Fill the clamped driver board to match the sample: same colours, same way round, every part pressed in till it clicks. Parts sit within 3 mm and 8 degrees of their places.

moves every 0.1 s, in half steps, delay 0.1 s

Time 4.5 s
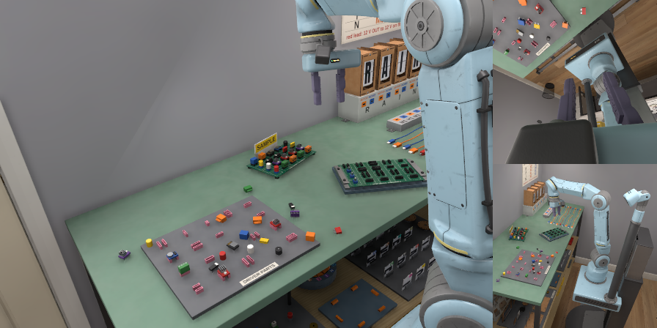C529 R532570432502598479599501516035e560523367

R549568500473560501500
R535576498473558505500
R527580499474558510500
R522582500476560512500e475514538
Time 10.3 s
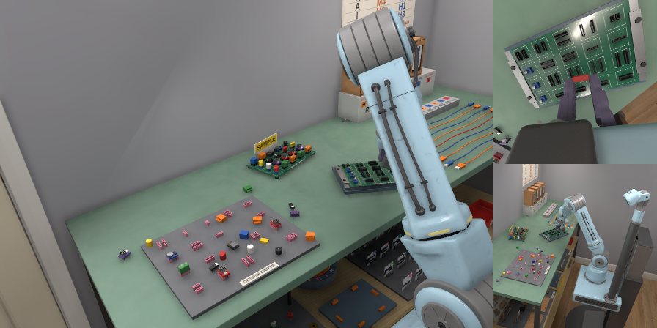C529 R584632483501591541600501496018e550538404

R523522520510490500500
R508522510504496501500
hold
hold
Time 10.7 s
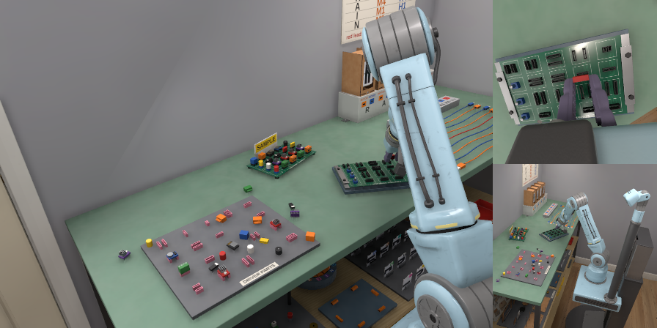C529 R588636489497586550600500506018e559539408

hold
hold
R500508500498502500500
R500516500
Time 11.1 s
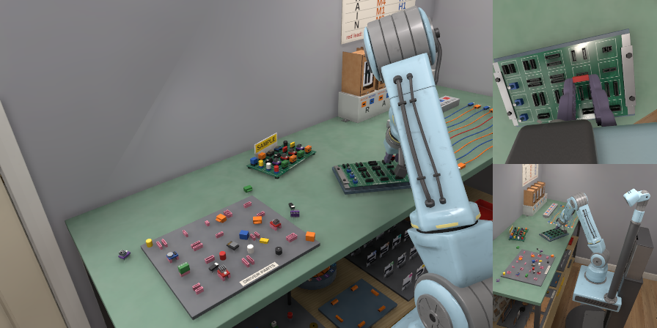C529 R588636489497586550600500506018e560539409

R500516500498500500500
R502512498
R500512500
R500514500
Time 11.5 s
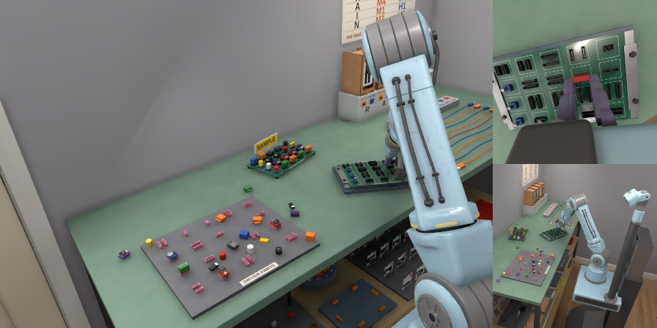C529 R589639489497587549600500506018e560540410

R498516502
R497518504
R497518504
hold
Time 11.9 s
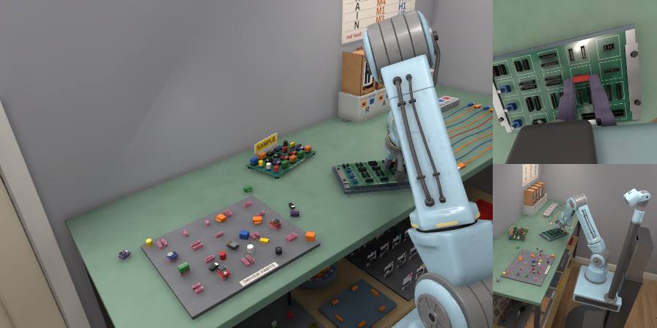C529 R589641489498587550600500506018e560541411

hold
R498504500
R498498500
hold
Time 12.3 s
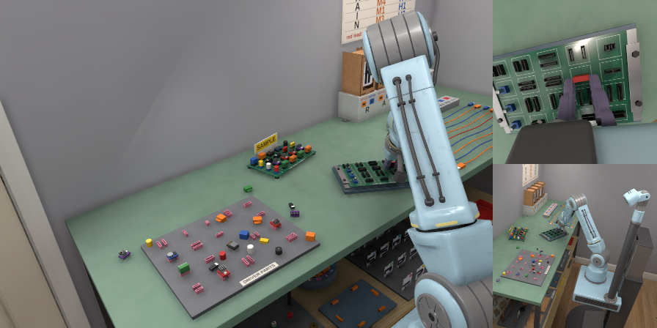C529 R589641489497587549600500506018e560541411

hold
R498498498500500500510
R498498498500500500505
R500498500
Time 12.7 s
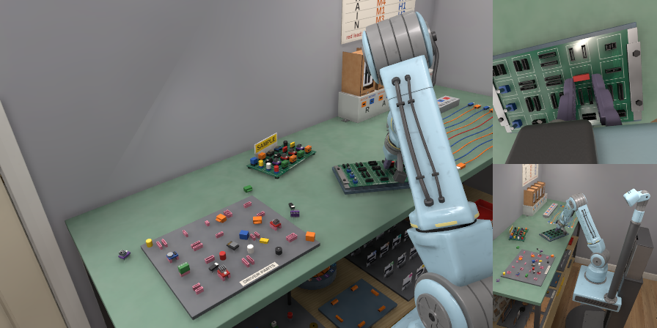C529 R588641489497587549600500506022e560541411

hold
R498498502
R496486499
R492470497
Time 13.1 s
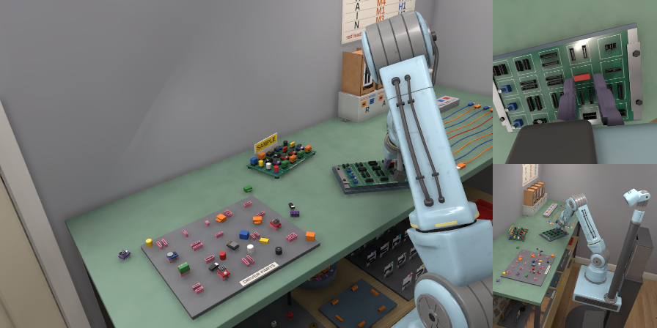C529 R588640489497587549600500506023e560541411

R470458489496504501500
R442456482490508500504
R423468476482510501500
R421482476476514500500
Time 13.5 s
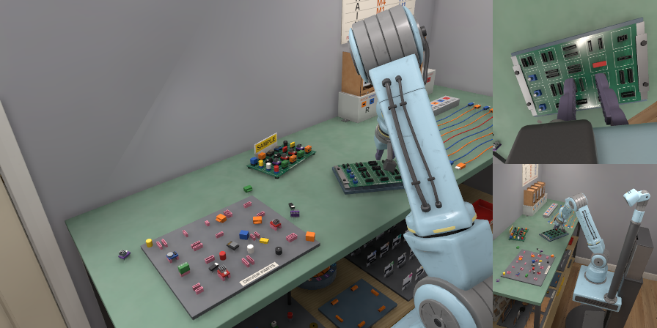C529 R579631486499589545600500502027e553538404

R415492473469518501500e405526485
R402496469465522502500e404534489
R396500468463522504500e418536492
R392502465460524507500e436536497
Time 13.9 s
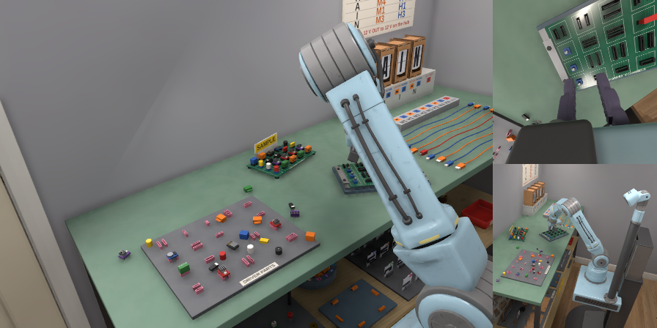C529 R560629479503597523599500488027e534542400

R390502465460524509500e451532504
R390502465459524511500e462528508
R388502464459524511500e470528511
R390502465461524514500e477526514
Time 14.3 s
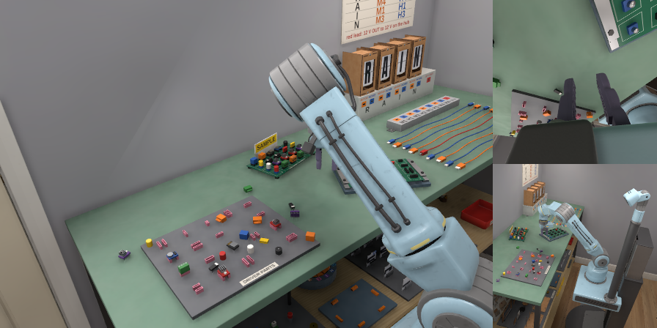C529 R536629471498600493595500470027e522549400

R390502465463524516500e483524515
R390504465464524520500e487522516
R390502465464524520500e489522516
R392502465464522522500e487522516
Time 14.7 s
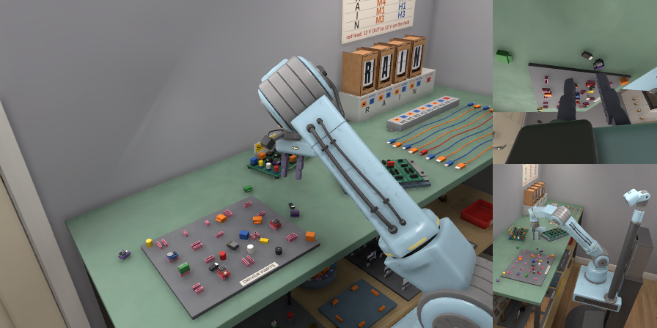C529 R513630463483593468588500453027e517554402

R390504465465522524500
R392508467467524525500
R396514468472522523500
R406524469478516519500
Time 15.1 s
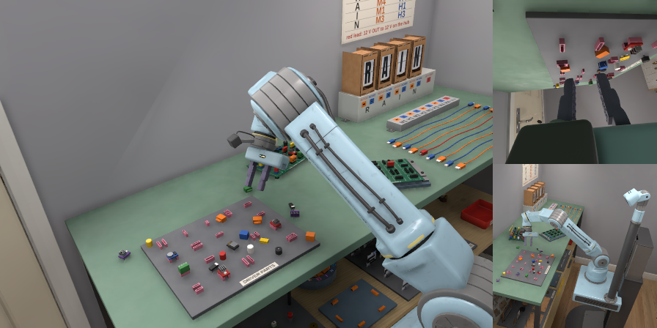C529 R489631455462579451578500438027e514559404

R425530475485510514500
R454530486492506509500e472528497
R481522495e482520499
R492512499
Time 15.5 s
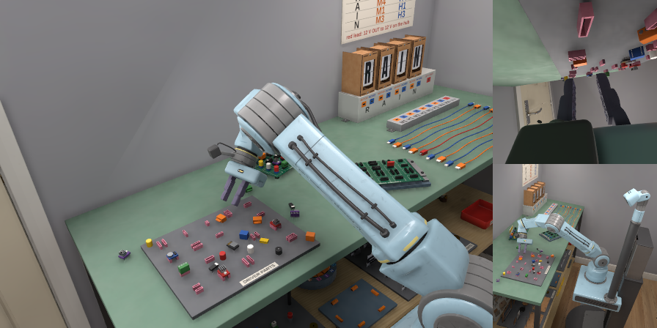C529 R476636451453571447574500433027e508564404

hold
R500500500
hold
R498504498
R491514492500502500500
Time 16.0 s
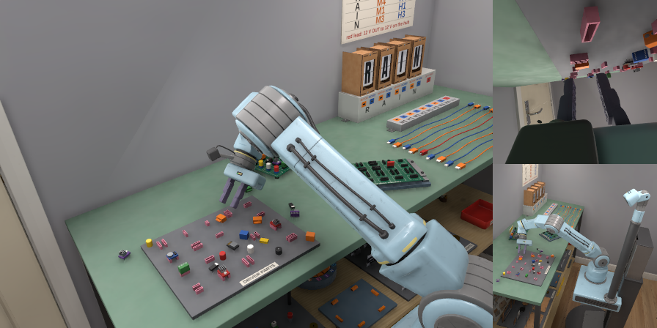C529 R475637451452570447574500433027e507566404

R484522487
R483524483
R486522485
R490516488
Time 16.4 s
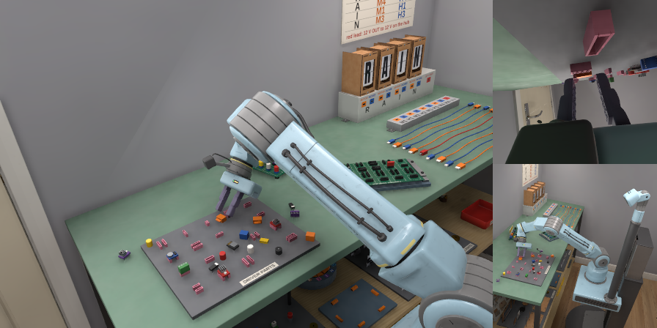C529 R472642447452570448573500432027e504567402

R493512493
R497506493
R501502494
hold
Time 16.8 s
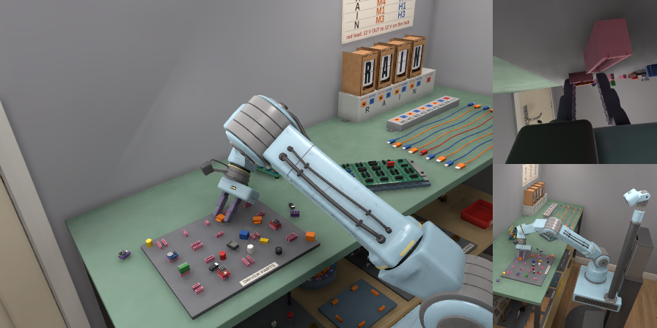C529 R471644446452570448573500432027e503568401

R500500500
R500500500500500500473
R500500500
hold
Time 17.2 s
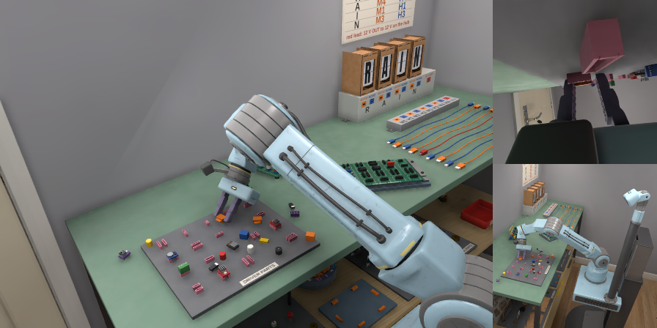C529 R471644445452570448573500432022e503568401

hold
hold
hold
hold
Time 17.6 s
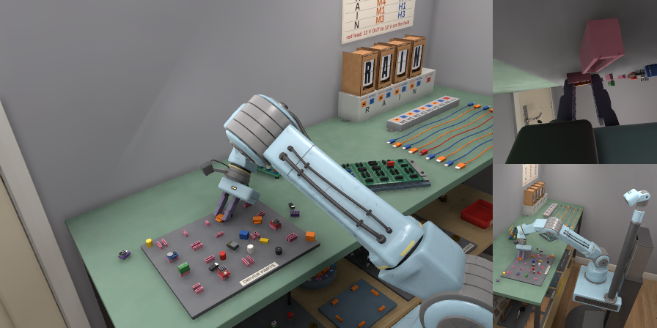C529 R471644446452570448573500432019e503568401

hold
R500486500
R504468501500502498500
R525450506505510495500
R549442511510520490500
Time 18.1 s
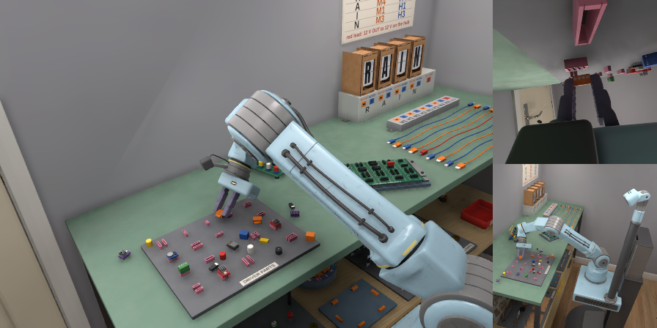C529 R472639446452571449572499431019e504566400

R572450517513536482500e509456451
R586470521517548474500e492470442
R586486521518552469500
R586492521516554466500
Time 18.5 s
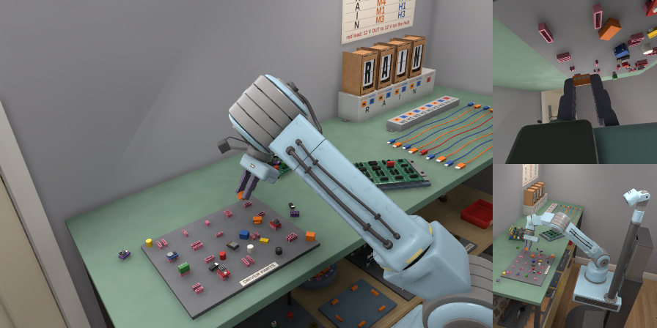C529 R486631449451581468553499415019e506557390

R586496521512556464500
R586500521509556461500
R588502521505556460500e454548484
R588502521501556462500
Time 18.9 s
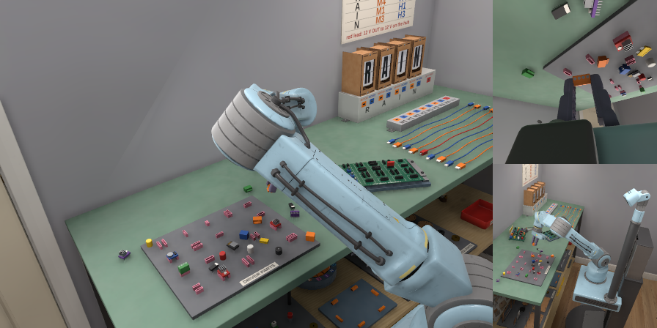C529 R505629454468594494514499401019e499559381

R588502521497558461500
R586500521492556462500
R585502523488554463500
R587502523486556463500
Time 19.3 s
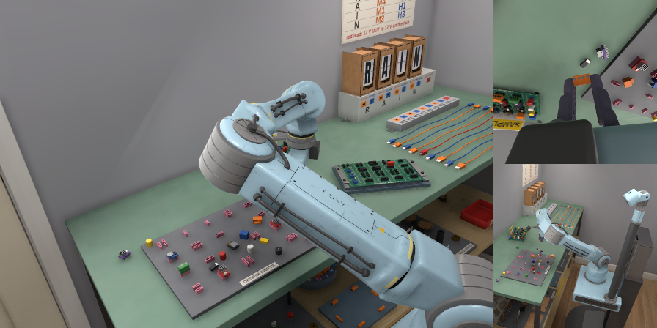C529 R526629460499600499466499406019e492570385

R586502521482556466500e507552574
R584500521477554470500e524544583
R588500521475556471500
R588500521472556475500
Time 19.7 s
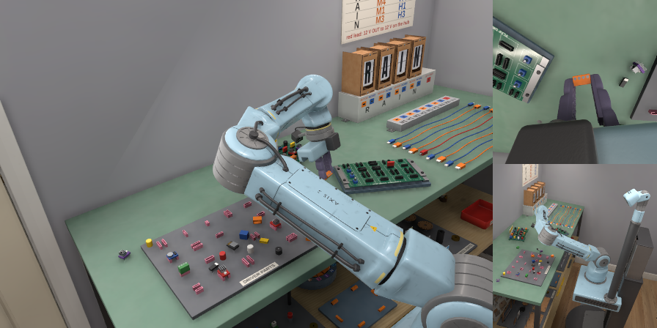C529 R545630465520596480430499428019e494581401

R588500521469556478500
R588502521467554482500
R588504521466554486500
R588508521467552490500
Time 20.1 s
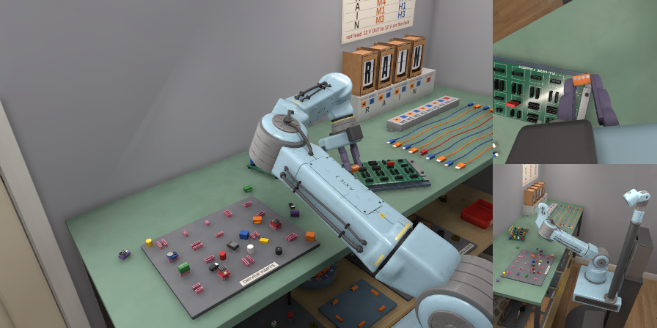C529 R564630469520584449407500464019e511585422

R590514522471544493500
R582518520480530497500
R556522514488518498500
R526524504e532506516
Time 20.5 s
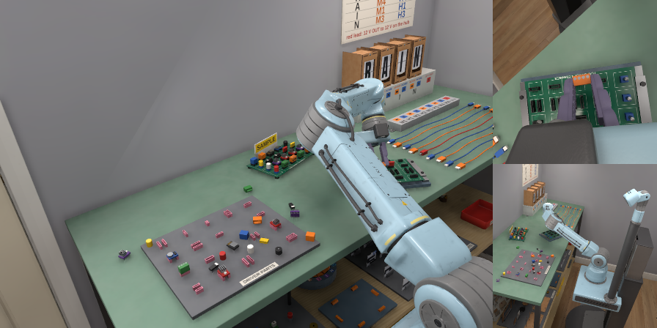C529 R583633474505571430400500493019e536586439

R506516501
hold
hold
hold
R500510500500502502500
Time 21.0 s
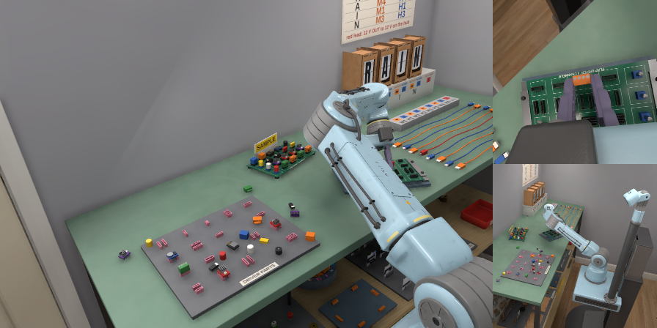C529 R584636475505571430400500493019e540587441

R500518500
R500518500
R500514500502500500500
R500512500
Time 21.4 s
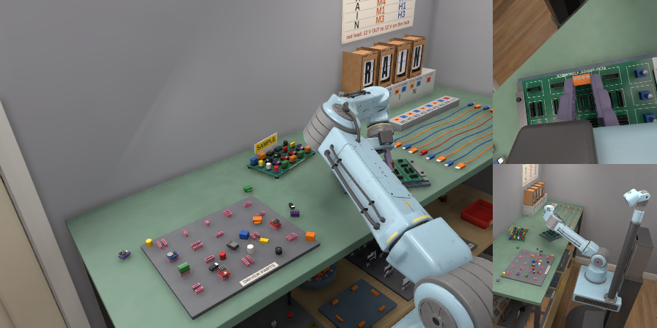C529 R584639475504571429400499494019e540589442

R500512500
R498516498
R498518498
R498516498500500500500
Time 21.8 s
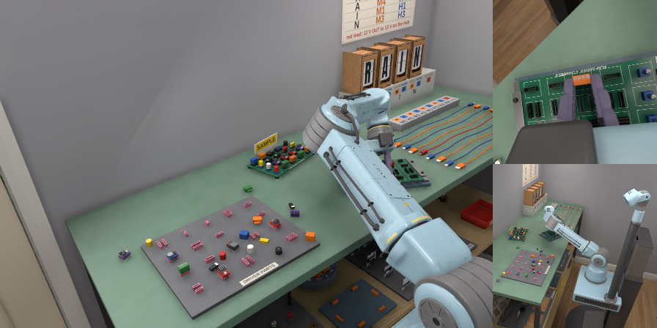C529 R584640475503571430400499494019e540590442

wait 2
R498506500
R498500500
R500498502
hold
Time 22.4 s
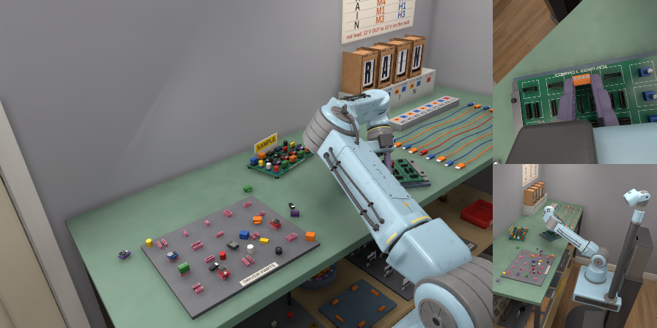C529 R584641475503571430400499494019e540590442

hold
R498498502500500500510
R498498502500500500505
hold
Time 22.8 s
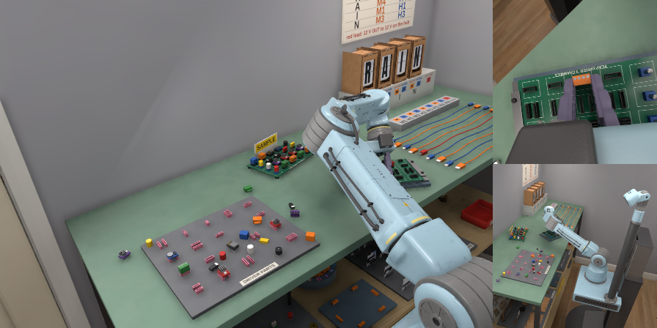C529 R585640475503571430400499494023e540590442

hold
hold
R500500500
R502498500
R502484500
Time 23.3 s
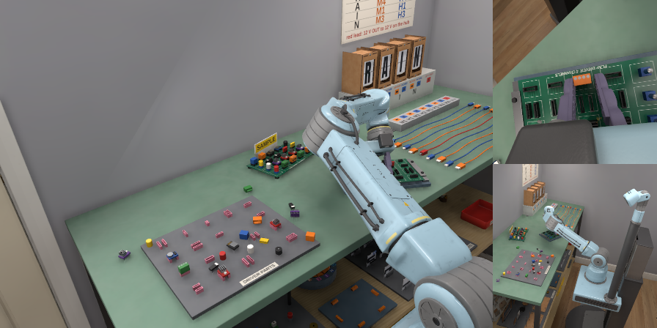C529 R585640475503571430400499494025e540590442

R498468500502498500503
R477452492506488501500
R454446486512476502500
R436458481521456506500
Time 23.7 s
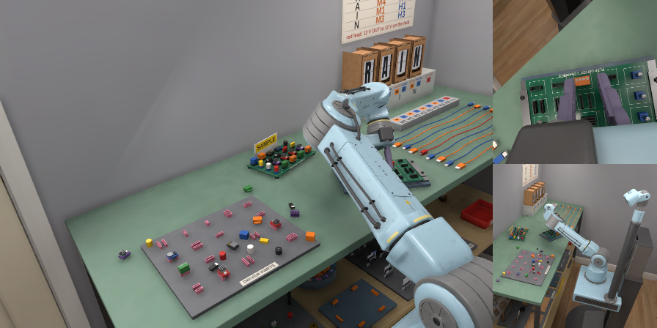C529 R583634474506572431400499491028e538585440

R432478480527442509500
R432490480529436511500
R434492480528434515500e407470407
R436496483527434519500e425466406
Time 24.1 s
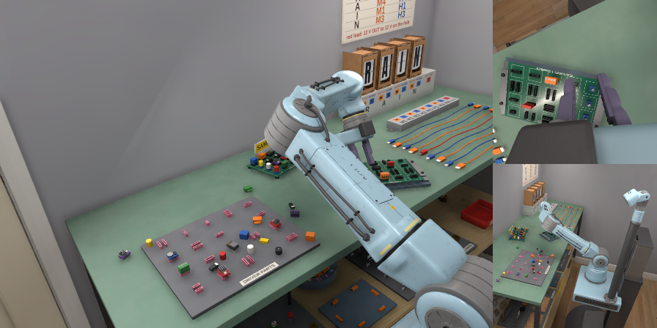C529 R570628470522583449409498458028e516577423

R436500483525436521500
R438498481520436524500
R436498481518434527500
R438500483513434531500
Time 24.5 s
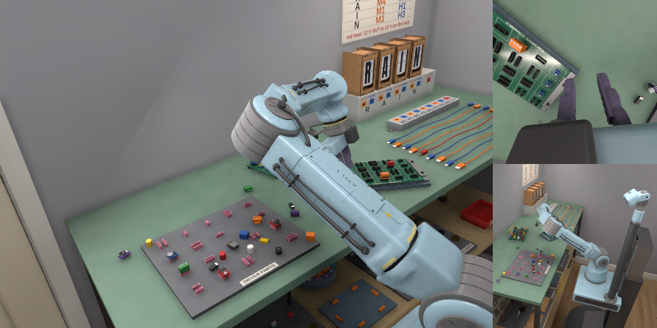C529 R554627465525595483446499416028e504568403

R436500483509434532500
R436500483507434532500
R436500481503434531500
R436500481496434532500e551450485
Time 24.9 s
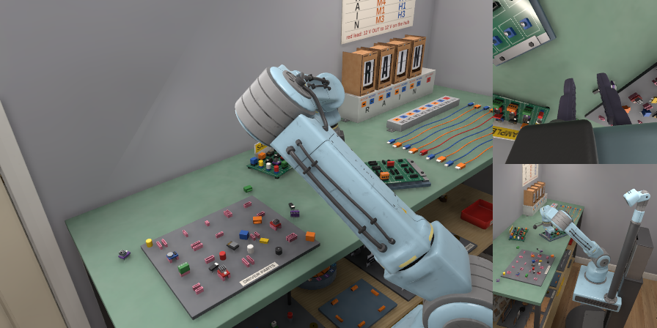C529 R540627461506600499495499400028e510553389

R436500481492434533500e553460501
R438500483489436530500
R436500483485436530500
R436500483481436527500
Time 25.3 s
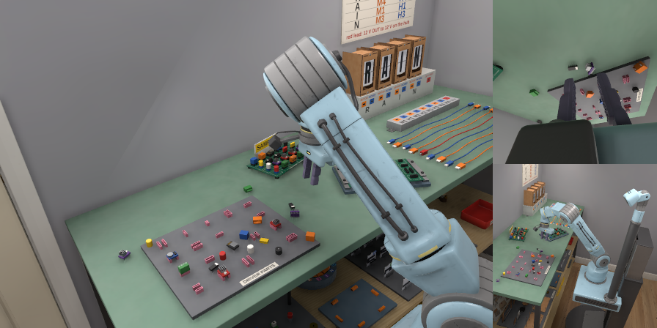C529 R528627457486599493538499408028e521543388

R436502481479434527500
R436504481476434522500
R436506483472434520500
R436510483471434515500
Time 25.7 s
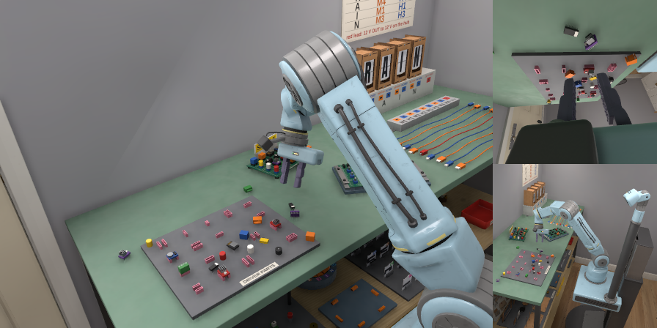C529 R512628453476591465582499443028e526545397

R438514481470436511500
R434526480472444507500
R440536483477456504500e465562540
R461536489486472502500
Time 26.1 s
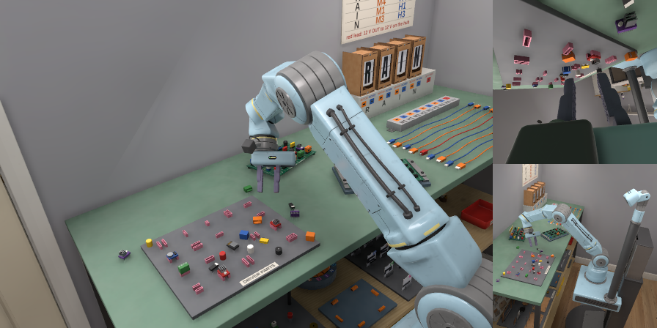C529 R498631448492578438599500487028e523555409

R481530495494486501500
R494516497
hold
hold
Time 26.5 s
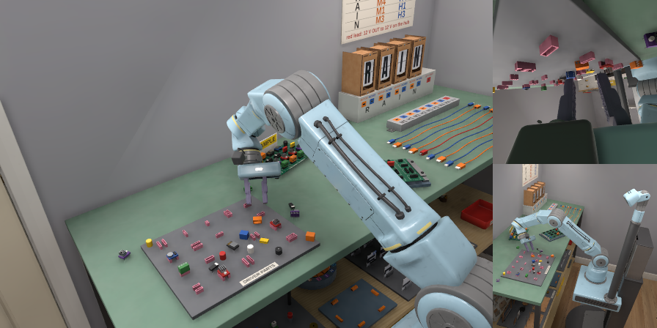C529 R493637447500573432600500500028e519562413

R502500502
R500502500
R500510490498502500500
R499520482
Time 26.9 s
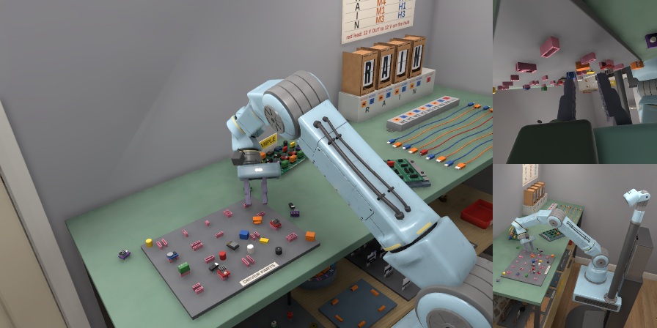C529 R493637447500574432600500500028e519562413

R500524478498502500500
R500522480
R501516484
R500512488
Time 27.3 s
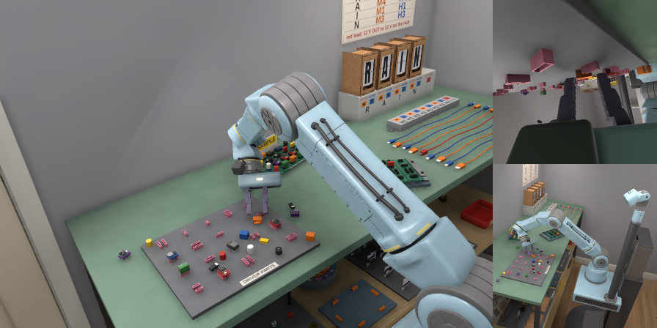C529 R493642442499573431600500499028e517562412

R503508492
R503504496
R502502498
hold
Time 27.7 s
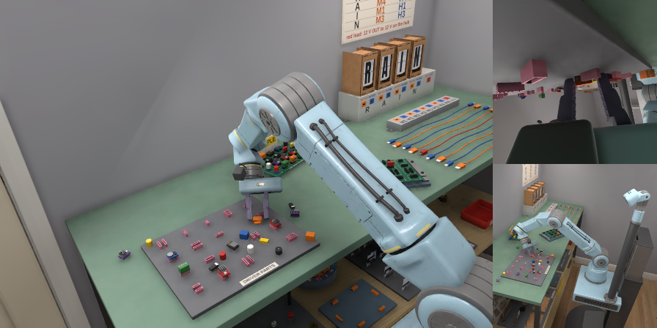C529 R493644440499573431600500499028e516562411

hold
R500500500500500500472
hold
hold
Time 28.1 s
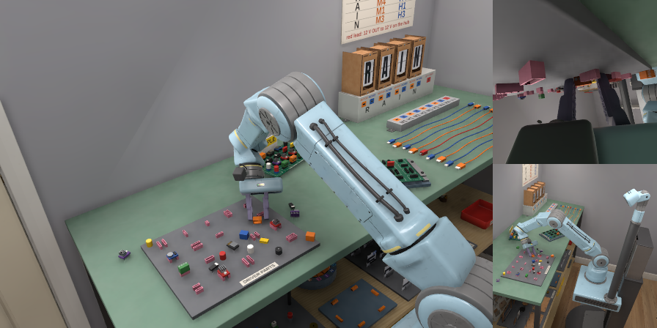C529 R493644440499573431600500499023e516562411

hold
hold
hold
hold
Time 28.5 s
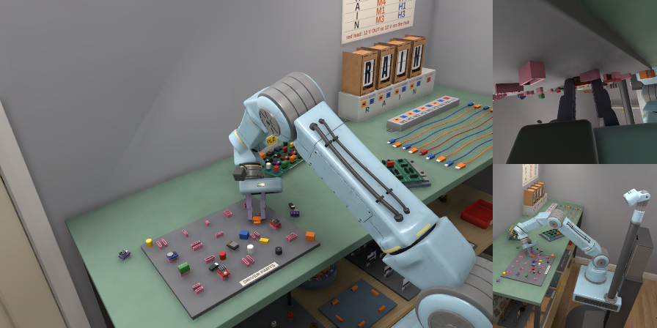C529 R493644440499573431600500499019e516562411

hold
R500486500
R504468501502502500500
R523448506506512499500
R545440512513524498500
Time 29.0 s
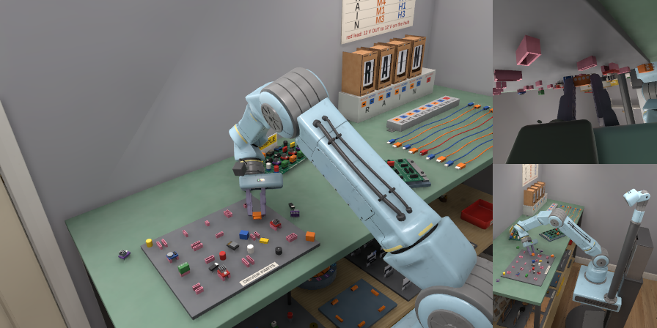C529 R494639440498573432600500497019e517560410

R562450519521540498500
R571468523527554495500e531444453
R575480523528560489500e521452449
R572488521529560487500e515460450
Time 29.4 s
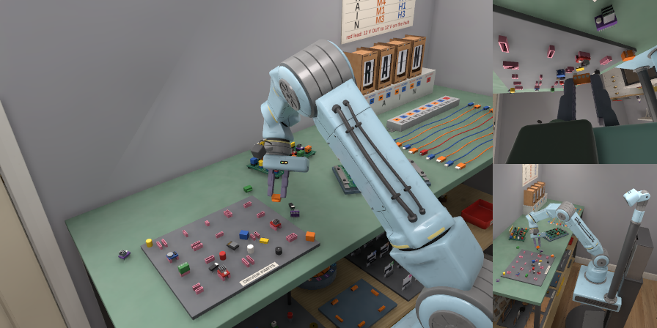C529 R508630445481584449593500464019e525548402

R571494523527562482500
R573496523526562480500
R573500523523562476500
R572500521519562473500
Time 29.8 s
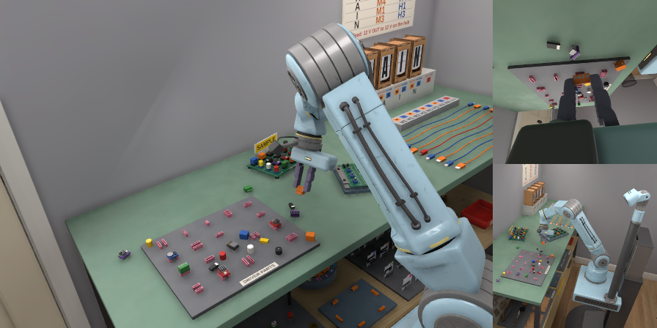C529 R524629450476594478567500426019e528541392

R569500522517562473500
R569500522513560472500e458520487
R572500521509560469500e445534499
R572500521506560468500e441546510
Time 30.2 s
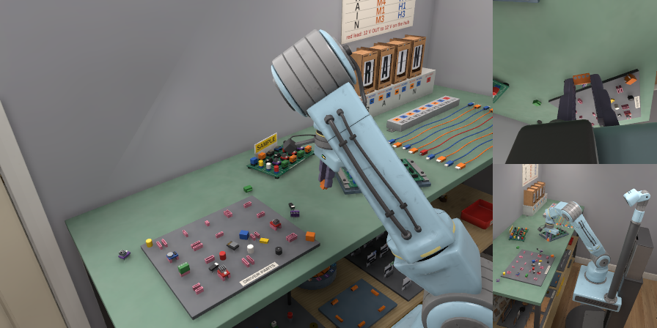C529 R539629455491600497526500403019e522542386

R571500523502560468500e445556527
R569500524498560467500
R571500523493562468500
R572500521491562468500
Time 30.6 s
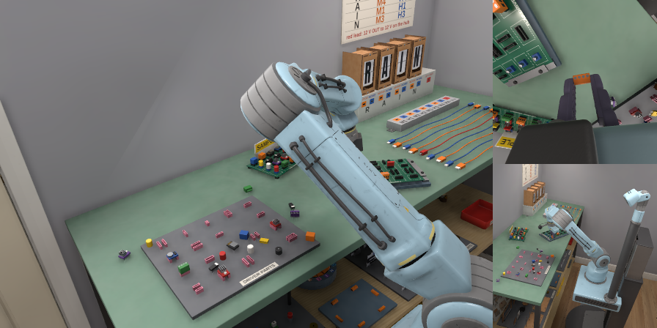C529 R555629460515599496479499402019e511553392

R571500523487560469500
R569500522484560473500
R571502523482562475500
R572500521479560478500
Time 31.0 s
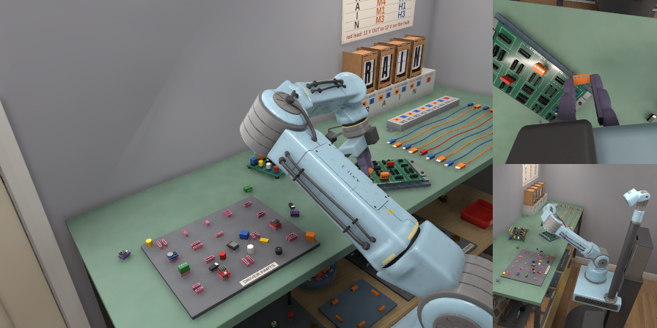C529 R569629465529593478441499419019e508569409

R573502523475560481500
R573502523473562483500
R572504521472560485500
R573508521473558489500
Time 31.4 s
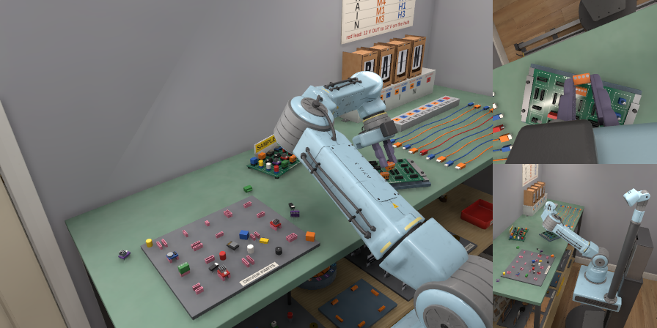C529 R587629470524580445408500460019e524580430

R579514524477550494500
R577520524482538497500
R550524515490520500500
R523524506496508501500
